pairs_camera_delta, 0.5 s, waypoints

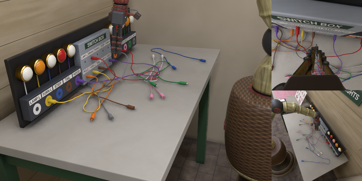R -86 -190 1367, -10 89 44, 20 -41 89, 12. Base. Camera 1331, -4 -91 -42

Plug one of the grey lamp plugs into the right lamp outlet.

position x=-25 y=+36 z=+62 rotation rx=+0.8 ry=+8.9 rz=+4.0 grip=-6 | base forward=+0 left=+0 turn_left=+0.0
